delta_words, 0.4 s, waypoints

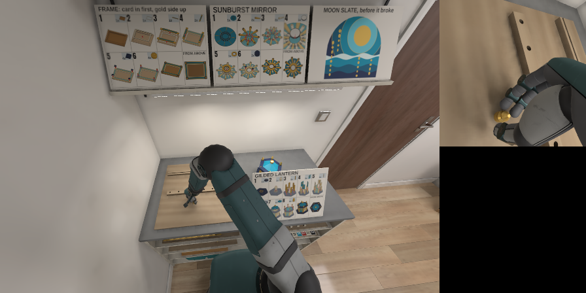R -158 846 431, 20 97 -13, -68 24 69, 18, tips 15 30 124, 24 63 125, 6 63 125. Base. Camera 1706, 0 68 74, 100 0 0

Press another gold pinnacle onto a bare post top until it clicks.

R down 5 tipaway 0 close 11t500504500i500493500m500494500 B500500500
